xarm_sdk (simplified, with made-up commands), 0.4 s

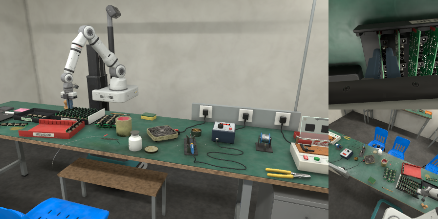R -125 -407 53, 0 -1 -100, 100 3 0, 8. Base. Camera 1101 -1786 569, -31 90 -30, 95 33 0
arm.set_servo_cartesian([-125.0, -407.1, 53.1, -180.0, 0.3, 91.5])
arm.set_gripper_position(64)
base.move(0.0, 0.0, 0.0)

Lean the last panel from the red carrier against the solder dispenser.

arm.set_servo_cartesian([-124.9, -406.8, 52.7, -179.8, 0.3, 91.5])
arm.set_gripper_position(180)
